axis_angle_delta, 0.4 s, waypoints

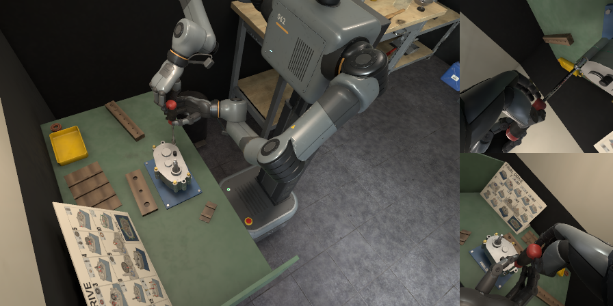R 473 -114 1151, 1 0 -100, 95 30 0, 2, tips 14 38 121, 25 66 125, 6 47 120, -14 43 56. L 469 -110 1084, 99 11 0, -10 98 15, 28, tips 18 -26 122, 25 -68 123, 6 -73 123, -15 -73 121. Base. Camera 682 495 1807, -36 -45 -82, -86 50 10

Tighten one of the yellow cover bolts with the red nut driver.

right position: -0.1 0.2 -0.2; rotation: 0.37 0.71 0.60 0.3; gripper: 0.0; thumb: 0.6 2.8 -1.4; index: -0.2 -2.7 -0.9; middle: 0.0 -0.7 -0.4; ring: 0.0 0.0 0.0
left position: -0.1 -0.3 0.1; gripper: 4.1; thumb: -0.2 0.9 0.1; index: 0.0 -0.6 0.1; middle: 0.0 -0.1 0.1; ring: 0.0 -0.1 0.0
base: 0.0 0.0 0.0
